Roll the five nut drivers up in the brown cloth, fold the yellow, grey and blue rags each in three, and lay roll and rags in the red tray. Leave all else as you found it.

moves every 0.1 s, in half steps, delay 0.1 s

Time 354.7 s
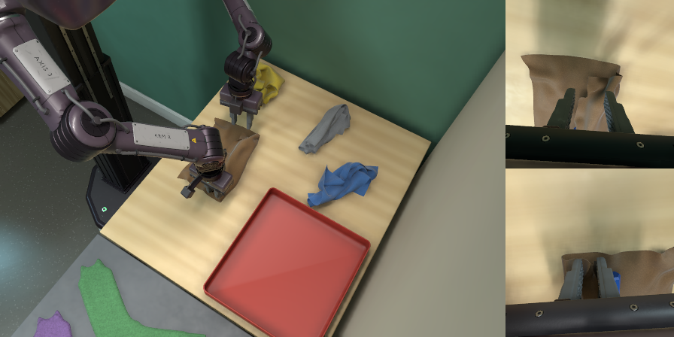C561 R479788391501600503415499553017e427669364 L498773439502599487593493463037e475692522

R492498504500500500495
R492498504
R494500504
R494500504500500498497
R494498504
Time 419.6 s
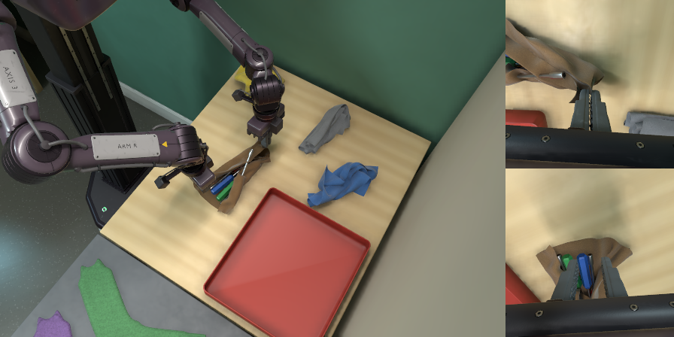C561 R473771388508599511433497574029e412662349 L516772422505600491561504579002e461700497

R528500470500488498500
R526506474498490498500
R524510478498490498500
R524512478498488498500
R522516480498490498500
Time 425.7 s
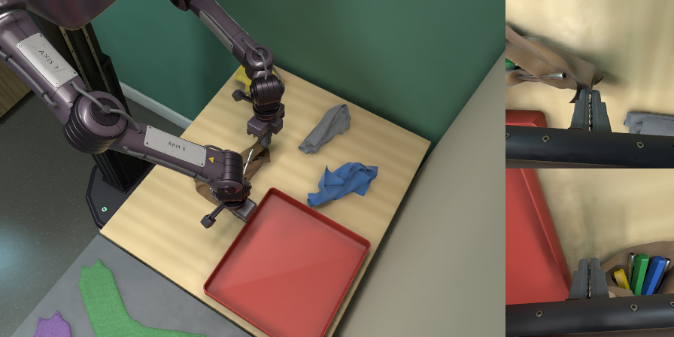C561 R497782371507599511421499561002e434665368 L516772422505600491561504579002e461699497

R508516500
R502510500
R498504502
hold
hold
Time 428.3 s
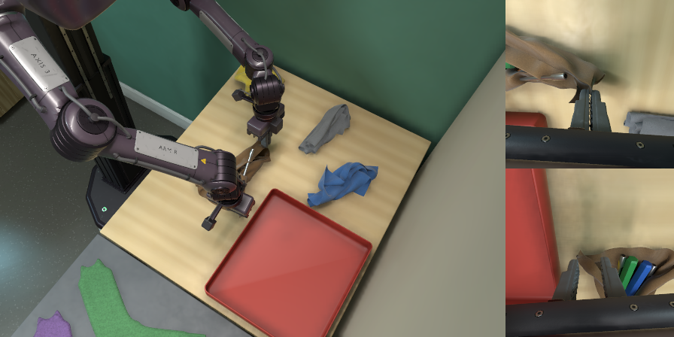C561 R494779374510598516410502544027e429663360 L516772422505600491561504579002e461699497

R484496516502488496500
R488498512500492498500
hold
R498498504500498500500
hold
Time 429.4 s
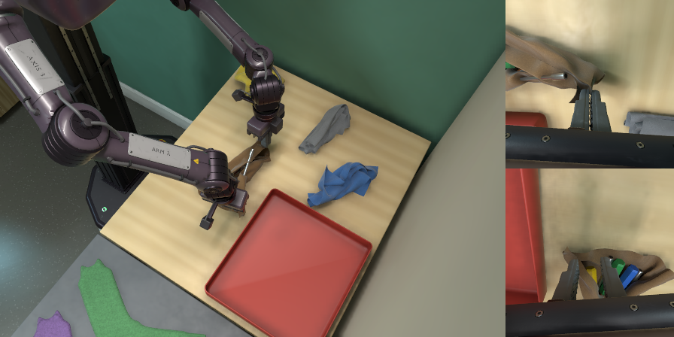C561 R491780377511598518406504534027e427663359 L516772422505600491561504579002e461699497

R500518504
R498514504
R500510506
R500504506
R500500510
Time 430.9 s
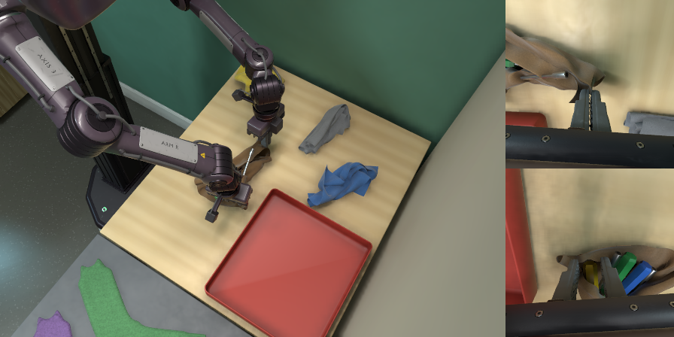C561 R494786384511598518406505534027e430668366 L516772422505600491561504579002e461699497

R498496504
R498496502500500500509
hold
R498498502
hold
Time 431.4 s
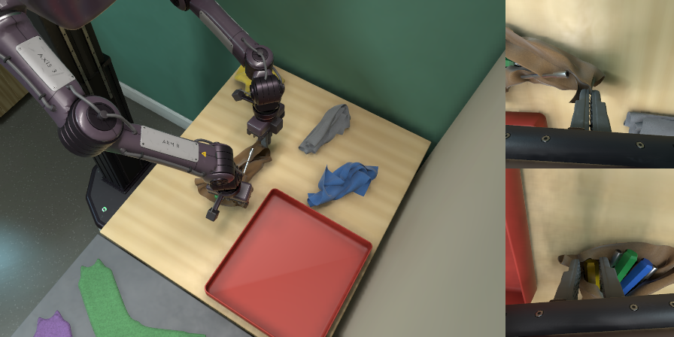C561 R494786385511598518406505534024e430668366 L516772422505600491561504579002e461699497

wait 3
R498498500500500500474
hold
R498498502
hold
hold
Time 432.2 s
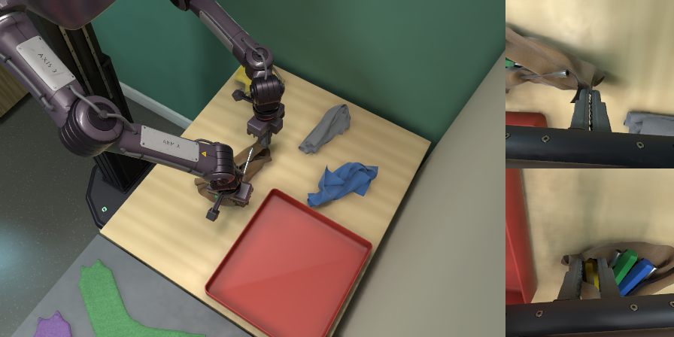C561 R494786385511598518406505534018e430668366 L516772422505600491561504579002e461699497

hold
hold
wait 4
L498498504
L498498508
L498498510
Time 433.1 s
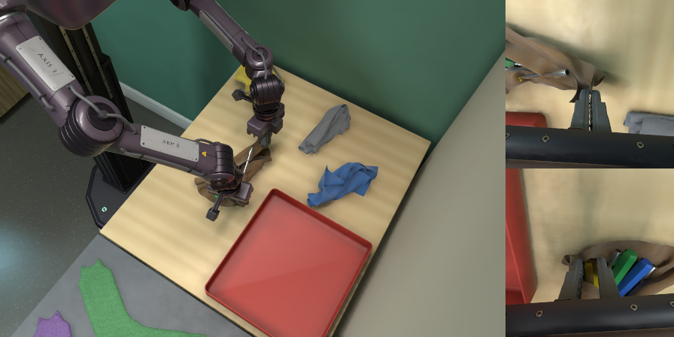C561 R494786385511598518406505534017e430668366 L516772423505600491561504579002e461699497

L498498512
L498498514
L498498514
L500498512
L500496512
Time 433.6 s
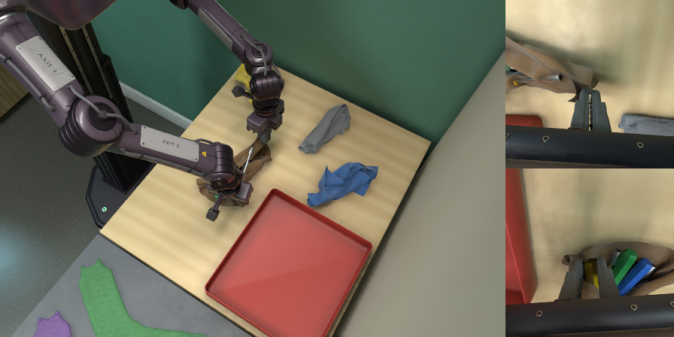C561 R494786385511598518406505534017e430668366 L516772426505600491561504579002e459700499

L500496514
L500498514
L500498514
L500496512
L500496512
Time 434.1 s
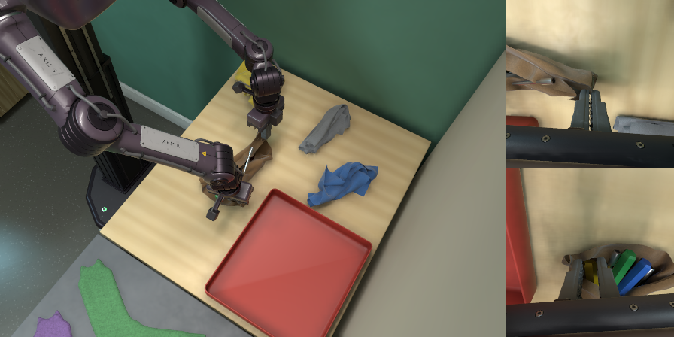C561 R494786385511598518406505534017e430668366 L516771429505600491561504579002e458700501

L500496514
L500498516
L500498516
L502496514
L502494516
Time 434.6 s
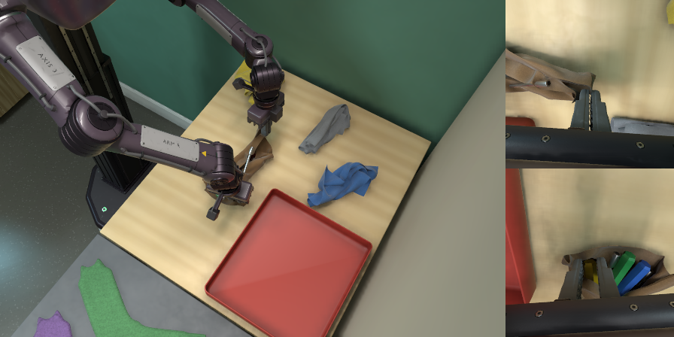C561 R494786386511598519406505533017e430668366 L516771431504599491561505579002e456700502

L502496516
L502496518
L502496518
L500496512
L500496512
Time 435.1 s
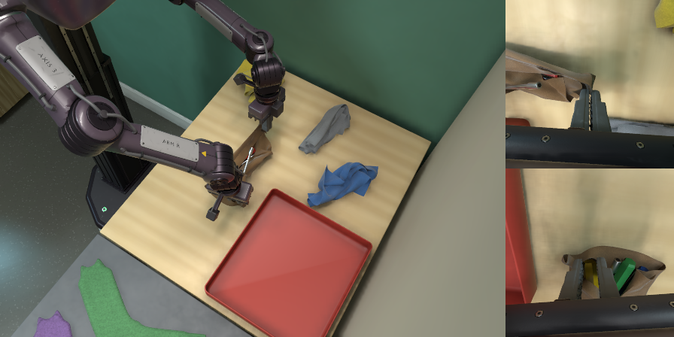C561 R494786385511598518406505534017e430668366 L517770435505600491561504579002e455701504

L500496512
L500496512
L500496512
L500496512
L500496510
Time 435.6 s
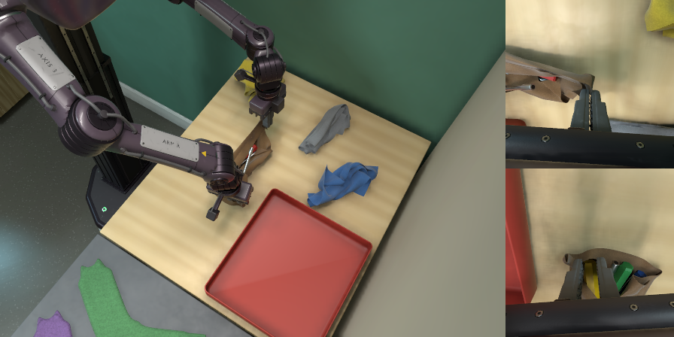C561 R494786385511598518406505534017e430668366 L517770438505600491561504579002e454701505

L500496506
hold
hold
hold
hold
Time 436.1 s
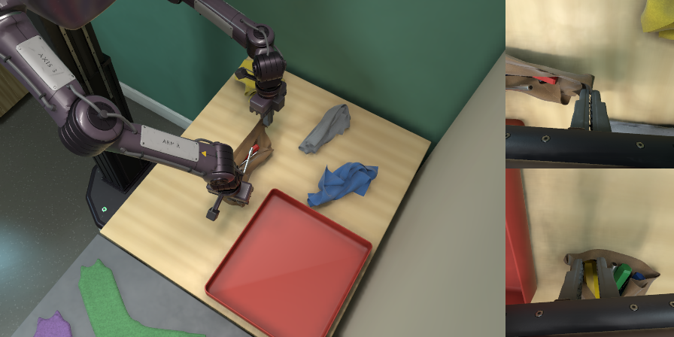C561 R494786385511598518406505534017e430668366 L518769439505600491561504579002e453701505

hold
hold
hold
hold
hold
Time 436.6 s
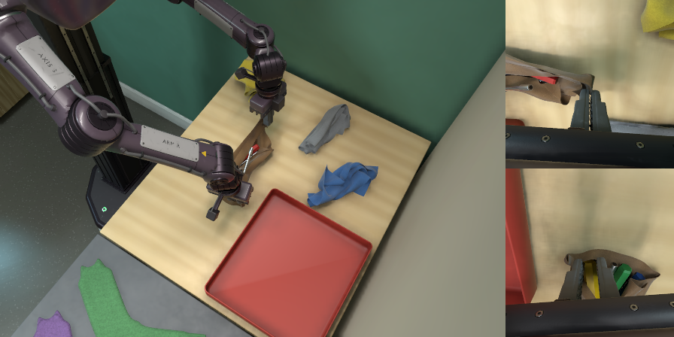C561 R494786385511598518406505534017e430668366 L518769439505600491561504579002e453701505

hold
hold
hold
hold
hold
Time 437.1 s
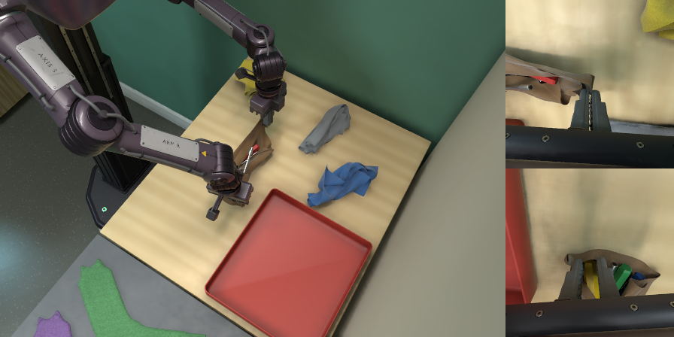C561 R494786385511598518406505534017e430668366 L518769439505600491561504579002e453701505

hold
hold
hold
hold
hold
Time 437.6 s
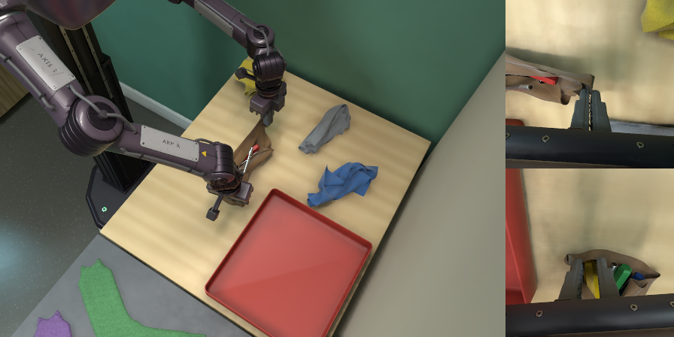C561 R494786385511598518406505534017e430668366 L518769439505600491561504579002e453701505

hold
L492498508
L484500516500500502500
L474500522500498504500
L466500526502496504500
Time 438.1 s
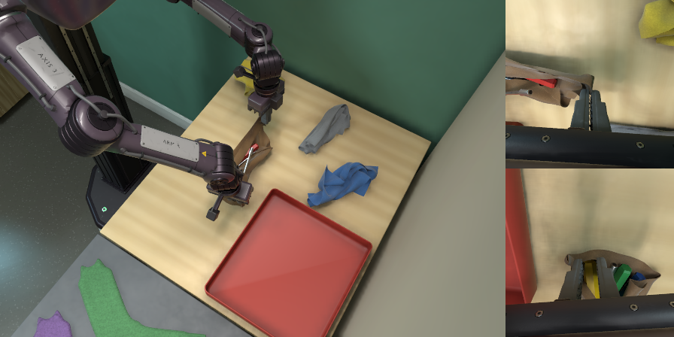C561 R494786385511598518406505534017e430668366 L516770441504600491560505580002e452701506

L462504530502494502500
L460506532502494504500
L460510530504496504500
L462516526504496504500
L462526524504498504500
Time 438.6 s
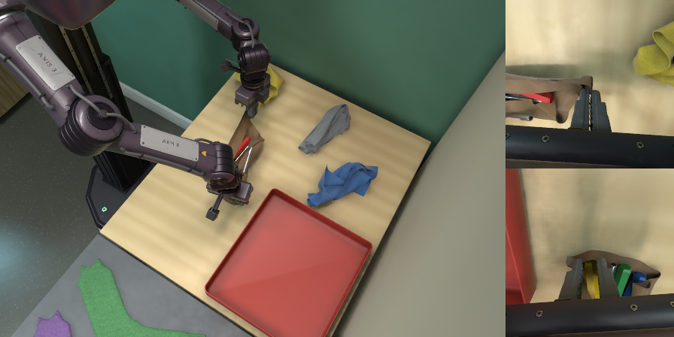C561 R494786385511598518406505533017e430668366 L505772448501600493556505583002e443701511

L462530524504498506500
L464532522
L466536520502498504500
L468536516
L472534514
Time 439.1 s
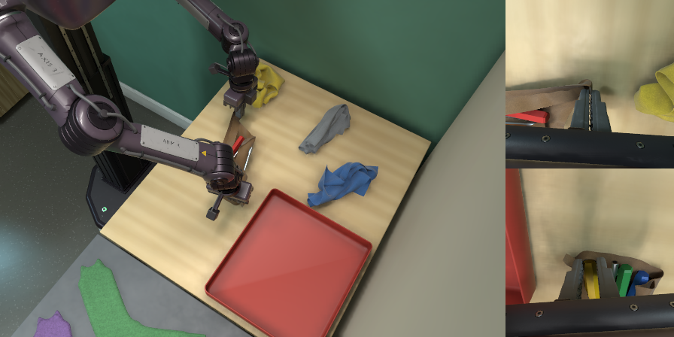C561 R494786385511598518406504533017e430668366 L496781453497600495554506584002e440700517

L478526510
L486518504
L492510502
hold
hold
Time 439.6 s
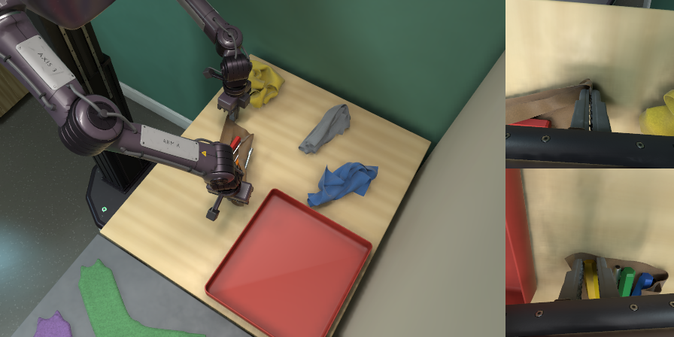C561 R494786385511598518406505534017e430668366 L492786454497600495554506584002e440700520

hold
L498498502500500500510
L496498502500500500506
L496500502500500500515
hold
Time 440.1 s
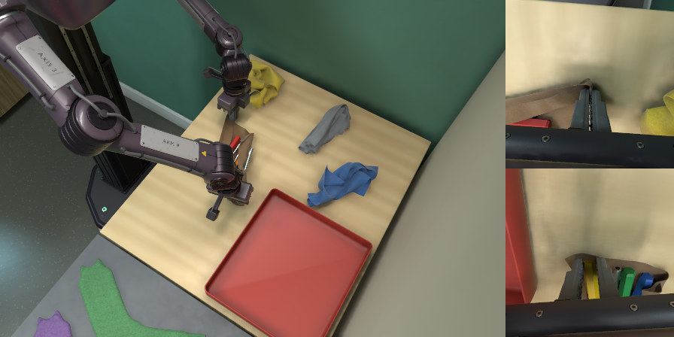C561 R494786385511598518406505534017e430668366 L492786454497600495554506584002e440699521

hold
hold
hold
hold
L498498500500500500510
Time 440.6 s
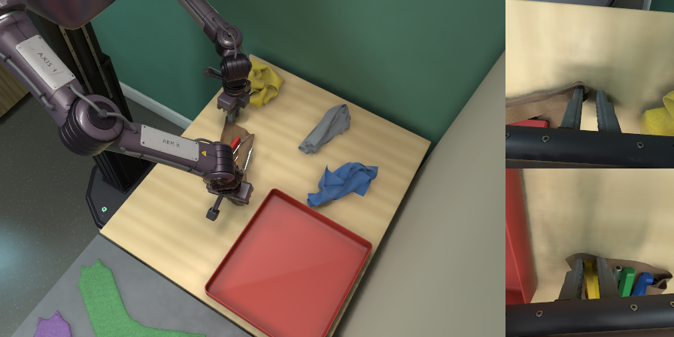C561 R494786385511598518406505534017e430668366 L492786455497600495554506584017e440699521

L498496500
L500488498500500500503
L502474498
L504460496500500498503
L506454494
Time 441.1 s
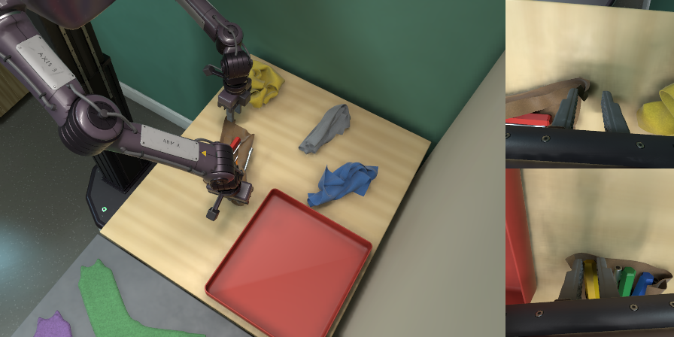C561 R494786385511598518406505534017e430668366 L492782454497600495554506584033e439700520

L510458490
L514468486498500500500
L522476478496500498500
L530482466494500498500
L536484458494500498500
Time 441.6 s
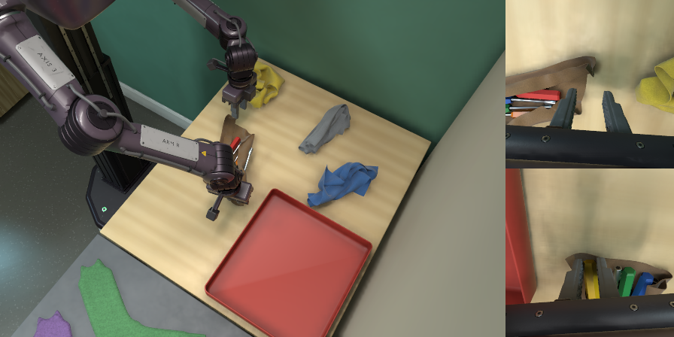C561 R494786385511598518406505534017e430668366 L497773450498600493554507584033e436700515

L540486452494500498500
L540488452494498496500
L534492456494498496500
L530496460494500496500
L526500460
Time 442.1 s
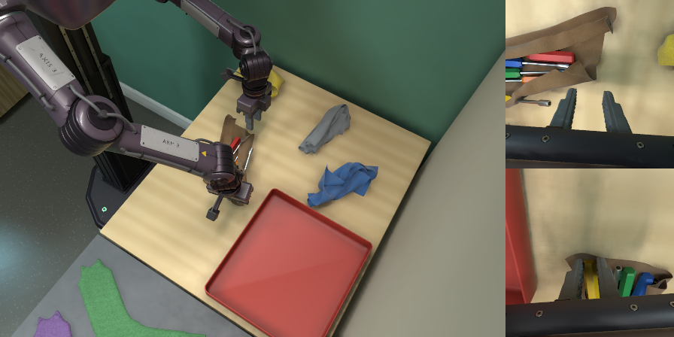C561 R494786385511598518406505534017e430668366 L508771437500599488554510584033e445701506

L524504464496500498500e540500480
L522506464494500496500
L520508466494502496500
L518508470494500496500
L512510476
